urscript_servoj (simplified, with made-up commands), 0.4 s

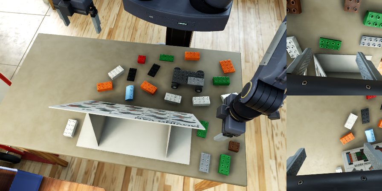R joints 16 18 23 105 -30 64 21, 426 -236 270, 0 0 -100, 0 100 0, 110. L joints 24 51 17 77 -29 54 -80, 559 287 107, 1 -17 -99, 99 10 -1, 84. Torso joints 528. Base. Camera 853 164 773, -42 -20 -88, -34 94 -5
right: servoj([0.2786, 0.3202, 0.4065, 1.8300, -0.5297, 1.1175, 0.3730])
right: rq_move(0)
left: servoj([0.4153, 0.8915, 0.3047, 1.3376, -0.5108, 0.9476, -1.3890])
left: rq_move(60)
set_torso([0.528])
set_base([0.000, 0.000, 0.0000])

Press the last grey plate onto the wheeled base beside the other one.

right: servoj([0.2783, 0.3190, 0.4067, 1.8311, -0.5295, 1.1179, 0.3733])
left: servoj([0.3557, 1.2171, 0.3498, 0.7400, -0.4630, 1.1899, -1.5605])
set_base([0.000, 0.000, -0.0003])
